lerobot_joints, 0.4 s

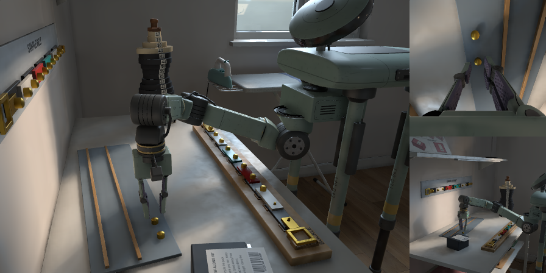R joints 16 108 -78 79 -74 105 -23, 730 245 55, -1 0 -100, 100 0 -1, 27. Torso joints 448. Base. Camera 809 947 514, -26 -89 -37, -96 27 2
{"j1.pos": 15.9, "j2.pos": 107.6, "j3.pos": -78.2, "j4.pos": 78.9, "j5.pos": -74.2, "j6.pos": 104.5, "j7.pos": -23.1, "grip.pos": 22, "t1.pos": 447.8, "forward.pos": 0.0, "left.pos": 0.0, "turn_left.pos": 0.0}

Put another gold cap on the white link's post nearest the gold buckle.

{"j1.pos": 16.2, "j2.pos": 107.0, "j3.pos": -78.6, "j4.pos": 79.9, "j5.pos": -74.7, "j6.pos": 103.6, "j7.pos": -22.7, "grip.pos": 22, "t1.pos": 447.8, "forward.pos": -0.1, "left.pos": 0.0, "turn_left.pos": 0.0}
